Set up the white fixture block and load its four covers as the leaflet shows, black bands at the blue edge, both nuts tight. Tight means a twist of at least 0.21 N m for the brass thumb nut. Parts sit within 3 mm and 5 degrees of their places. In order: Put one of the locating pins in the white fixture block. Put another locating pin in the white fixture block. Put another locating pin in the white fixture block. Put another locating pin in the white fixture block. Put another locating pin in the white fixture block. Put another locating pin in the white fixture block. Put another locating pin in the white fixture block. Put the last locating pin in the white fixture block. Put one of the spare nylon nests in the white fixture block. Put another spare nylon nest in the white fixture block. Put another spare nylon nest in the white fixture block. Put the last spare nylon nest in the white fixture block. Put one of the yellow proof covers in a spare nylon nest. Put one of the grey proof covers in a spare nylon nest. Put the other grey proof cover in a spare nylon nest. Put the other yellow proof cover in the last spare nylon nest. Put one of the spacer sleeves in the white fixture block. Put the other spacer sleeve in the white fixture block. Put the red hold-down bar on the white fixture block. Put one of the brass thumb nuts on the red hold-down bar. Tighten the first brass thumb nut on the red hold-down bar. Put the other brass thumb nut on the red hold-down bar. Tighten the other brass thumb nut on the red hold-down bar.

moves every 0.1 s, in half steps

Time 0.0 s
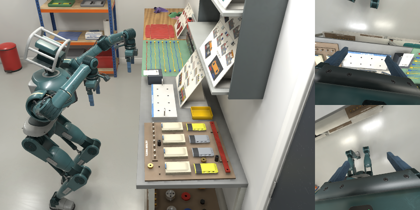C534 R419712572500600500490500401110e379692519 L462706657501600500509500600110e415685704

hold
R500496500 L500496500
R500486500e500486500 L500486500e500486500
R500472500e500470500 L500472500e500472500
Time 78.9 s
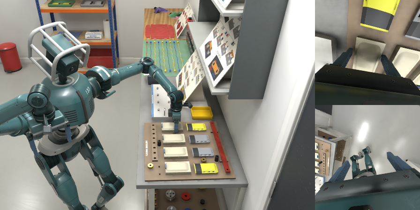C534 R408677439501600501419501441110e341656434 L530769586500600500503500400085e486695643

Le502500500
hold
hold
L500500500500500500460
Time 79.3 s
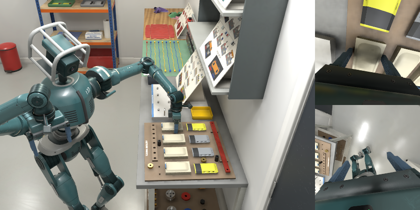C534 R408677439501600501419501441110e342656434 L530770586500600500504500400085e486695643

L500502500500500500460
L500500500500500500460
L500500500500500500460
L500498500500500500490
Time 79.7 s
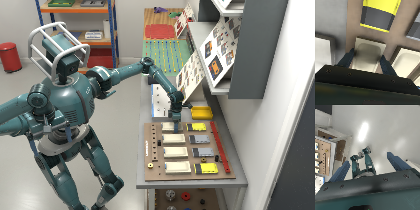C534 R408677439501600501419501441110e342656434 L531770586500600500504500400072e486695642

L500486500500500500490
L500470502500500500490
L497444510
L493422523
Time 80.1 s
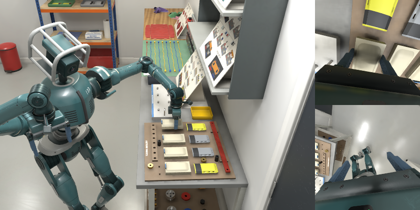C534 R408677439501600501419501441110e342656434 L530762587500600500504500400072e485695644

L488414547
L482422568502502500500
L478442588
L474460598e430522548
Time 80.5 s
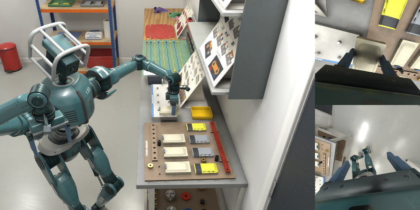C534 R408677439501600501419501441110e342656434 L526748602501600500503500400072e475695653

L474478604500502502500e426528548
L474494602
L477522592
L479546574
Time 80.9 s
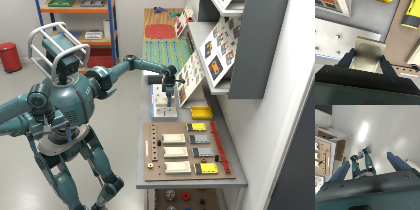C534 R408677439501600501419501441110e342656434 L521748620500600500502500400072e460700662

L486560549
L493560525
L499548510e492506503
L500530504
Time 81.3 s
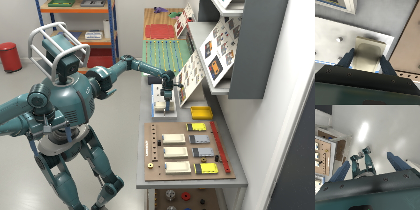C534 R408677439501600501419501441110e342656434 L519760627500600500502500400072e455701664

L500512500
hold
hold
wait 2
L500504498
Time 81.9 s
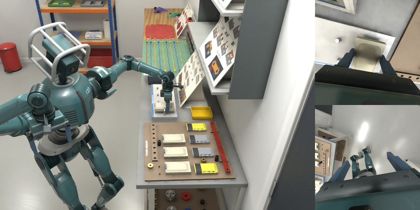C534 R408677439501600501419501441110e342656434 L519762627500600500502500400072e455702664

L500510498
L500516500
L500518500
L500518500
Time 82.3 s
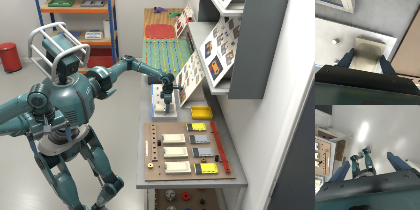C534 R408677439501600501419501441110e342656434 L519765627500600500502500400072e455701664

L500514500
L500508500
hold
hold
L500502500500502500514
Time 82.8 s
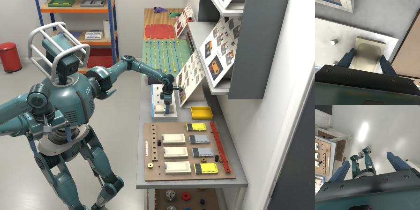C534 R408677439501600501419501441110e342656434 L519766627500600500502500400072e455701664

L500502500500502500507
hold
hold
L500498500
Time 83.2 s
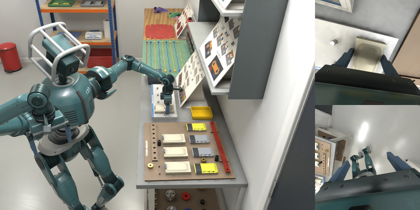C534 R408677439501600501419501441110e342656434 L519767627500600500501500400079e455701664

L500488500
L500474500
L500456496
L501442488500500500504
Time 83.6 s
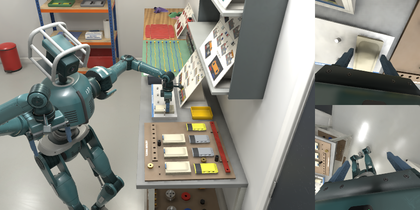C534 R408677439501600501419501441110e342656434 L519762626500600500501500400079e455701664

L504444464e519504492
L505456436500498500500
L508474412
L510488398
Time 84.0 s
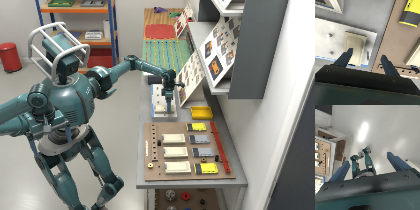C534 R408677439501600501419501441110e342656434 L521752615500600500502500400083e462700661

L510500394
L510506394
L510512396500498500500
L510514396
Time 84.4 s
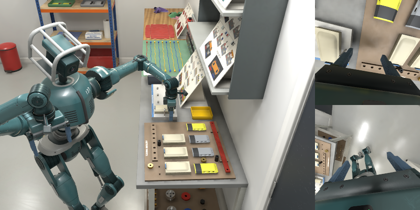C534 R408677439501600501419501441110e342656434 L523753590500600501503501400083e477695652

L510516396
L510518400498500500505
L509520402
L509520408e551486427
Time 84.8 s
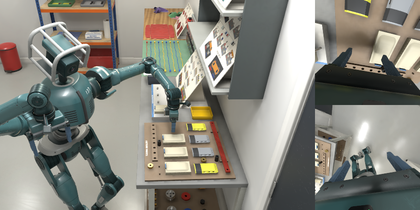C534 R408677439501600501419501441110e342656434 L526757570500600500503500400088e490692637

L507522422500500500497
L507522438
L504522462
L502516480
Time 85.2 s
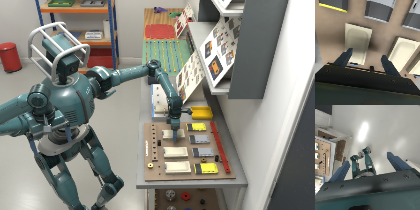C534 R408677439501600501419501441110e342656434 L527762558500600501503501400085e498691626

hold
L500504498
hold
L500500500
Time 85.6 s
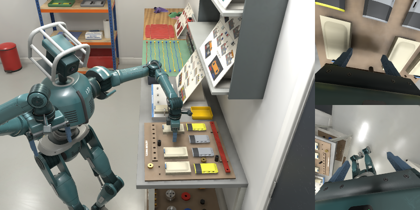C534 R408677439501600501419501441110e342656434 L527763558500600500503500400085e498692625

hold
hold
L501494508
L502490518
L501488540
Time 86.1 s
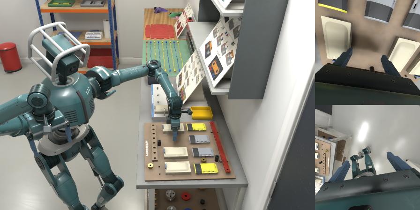C534 R408677439501600501419501441110e342656434 L527762559500600500503500400085e497691626

L501492561500498500500
L501496579
L503500581
L502504571
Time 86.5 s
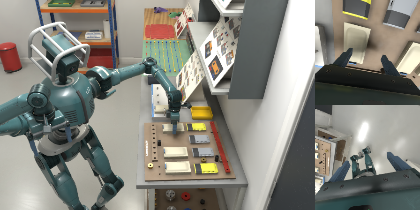C534 R408677439501600501419501441110e342656434 L527760574500600500504500400085e490693638

L502506555
L500510536
L502510520
hold
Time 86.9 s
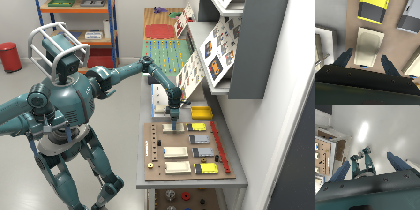C534 R408677439501600501419501441110e342656434 L527762582500600500504500400085e486694643

L500502502
hold
hold
L500510500
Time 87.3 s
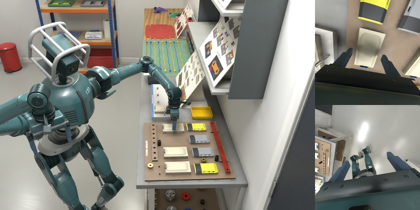C534 R408677439501600501419501441110e342656434 L527762583500600500504500400085e486694643

L500520500
L500530500
L500534500
L500530500
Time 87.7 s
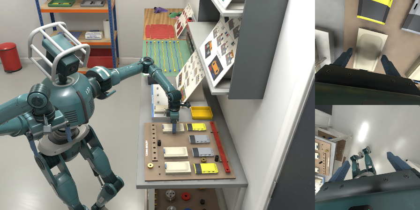C534 R408677439501600501419501441110e342656434 L527767583500600500504500400085e486695642

L500520500
hold
L500502500
hold
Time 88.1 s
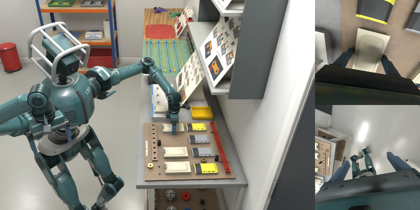C534 R408677439501600501419501441110e342656434 L527770583500600500504500400085e487695642

L500500500498500498460
L500500500500500500460
L500500500500500500460
L500500500500500500460
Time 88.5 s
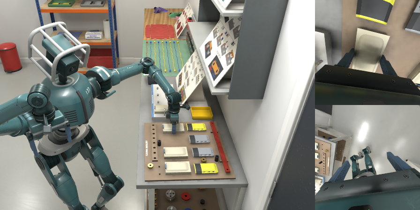C534 R408677439501600501419501441110e342656434 L527770583501600500504500400072e487695642

L500500500500500500490
L500500500500500500490
L500494500500500500490
L500482500
L499458506
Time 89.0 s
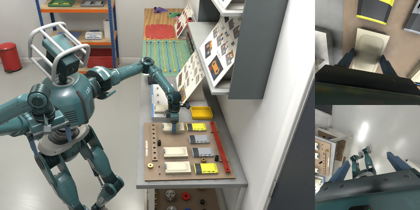C534 R408677439501600501419501441110e342656434 L527768583500600500504500400072e486695643

L496434516
L494420534
L489422557
L485436579
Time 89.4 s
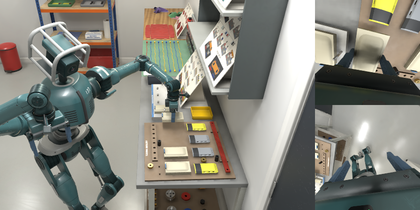C534 R408677439501600501419501441110e342656434 L526754590501600500504500400072e480694649

L483454593500502500500
L480472600e428526548
L480486604e426532544
L479496606
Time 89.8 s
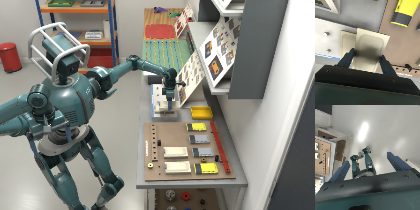C534 R408677439501600501419501441110e342657434 L521747612501600499503499400072e465699659

L479502606
L480510604
L482514601502502500500e437518521
L483520597e444516516
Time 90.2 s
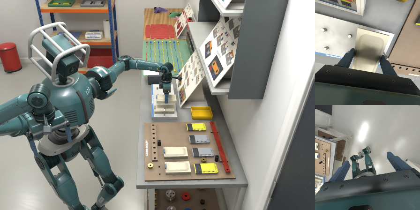C534 R408677439501600501419501441110e342656434 L517750634500600500502500400072e451703665

L483528593e448514512
L485538577500500500500e457510509
L489546555e471508505
L494542534e484506502
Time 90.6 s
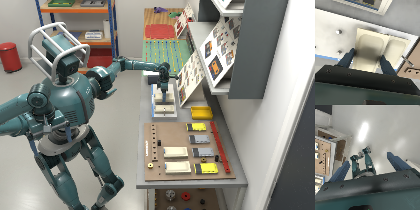C534 R408677439501600501419501441110e342656434 L514758648500600500502500400072e442706667

L498530514
L500518504
hold
hold
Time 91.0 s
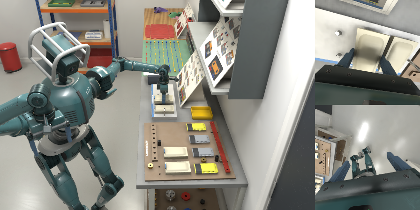C534 R408677439501600501419501441110e342656434 L514762649500600500502500400072e441706667

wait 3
L498498498
hold
hold
L500500500
hold
hold
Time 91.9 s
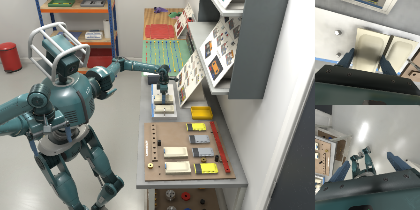C534 R408677439501600501419501441110e342656434 L513762649500600500502500400072e441706667

L502504500
L502510500
L500516500
L500518500
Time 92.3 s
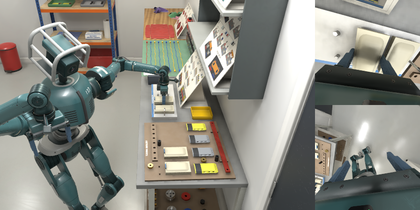C534 R408677439501600501419501441110e342656434 L514764649500600500502500400072e441706667

L500518500
L500514500
hold
hold
hold
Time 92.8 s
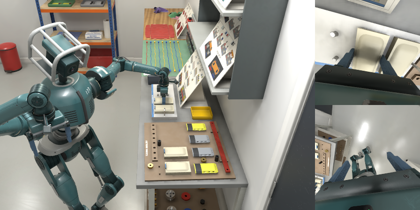C534 R408677439501600501419501441110e342656434 L514766649500600500502500400072e441706667

L500502500500500500514
L500502500500500500507
hold
hold
L500494500
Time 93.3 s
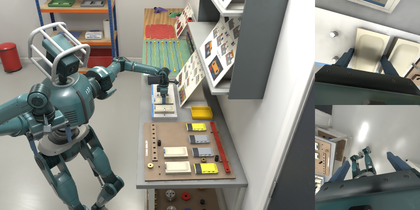C534 R408677439501600501419501441110e342656434 L514767649500600500502500400079e441706667

L500480500
L500460498e498504500
L501440492
L503432474
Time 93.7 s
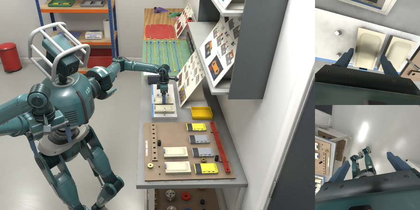C534 R408677439501600501419501441110e342656434 L514759649500600500502500400079e441706667

L504436446
L508450418500500502504
L512468401e556492486
L513486393e558492485
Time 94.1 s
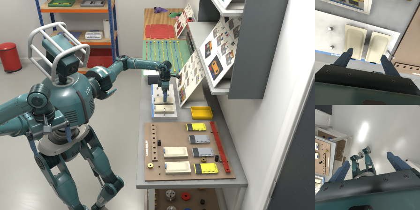C534 R408677439501600501419501441110e342656434 L515748634500600500502500400083e449703666

L513498391e565484479
L511506391500500500500e565484475
L511510389
L513510389500500500503
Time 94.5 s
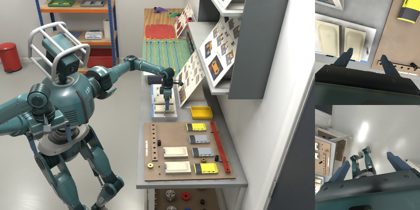C534 R408677439501600501419501441110e341656434 L518749611500600500502500400083e463700660

L511514391
L511512391498500500500
L511512391498498500497
L513512391
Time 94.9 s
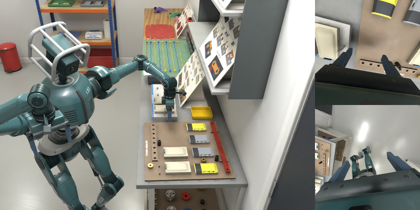C534 R408677439501600501419501441110e341656434 L521751588500600500503501400083e479694650

L513512389
L511514391
L511512393
L513512393498500498500
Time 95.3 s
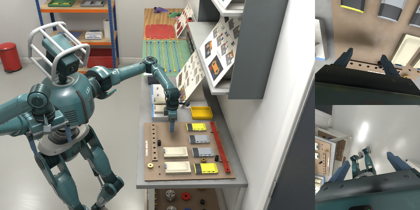C534 R408677439501600501419501441110e341656434 L523754568500600501503501400083e494690633

L513514393498500498504
L512516395
L510518398e534498403
L510520411e525498410
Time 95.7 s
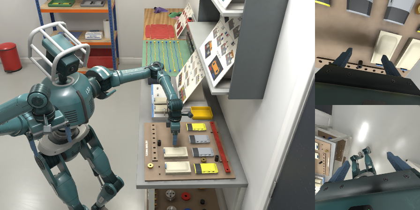C534 R408677439501600501419501441110e341656434 L526757543500600500503500400087e502690613

L509522425
L507520444
L504518466498500500503
L502514486
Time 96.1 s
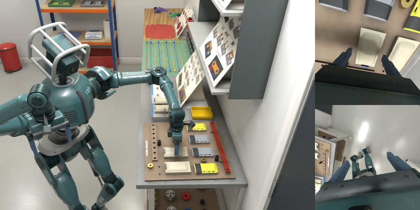C534 R408677439501600501419501441110e342656434 L528761531500600500503500400087e505691600

L500506496500500500495
hold
hold
hold
hold
